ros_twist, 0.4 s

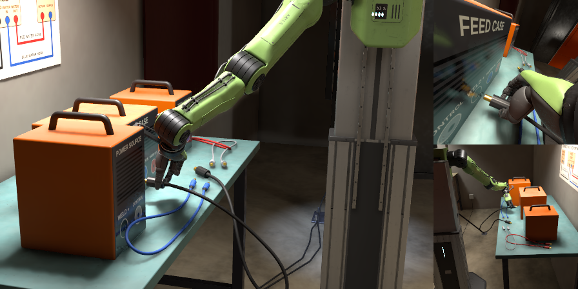R 359 -552 60, -6 -30 -95, -100 7 4, 20, tips 14 28 124, 24 63 125, 5 63 125, -10 43 56. Base. Camera 1846 -120 588, -95 -18 -27, -19 98 1

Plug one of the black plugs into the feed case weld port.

twist: {linear: {x: 0.000, y: 0.000, z: 0.000}, angular: {x: 0.00, y: 0.00, z: 0.00}}
gripper: {position: 0.005}
thumb: {thumb_x: 0.000, thumb_y: 0.000, thumb_z: 0.000}
index: {index_x: 0.000, index_y: 0.000, index_z: 0.000}
middle: {middle_x: 0.000, middle_y: 0.000, middle_z: 0.000}
ring: {ring_x: 0.000, ring_y: 0.000, ring_z: 0.000}
cmd_vel: {linear: {x: 0.000, y: 0.000}, angular: {z: 0.000}}
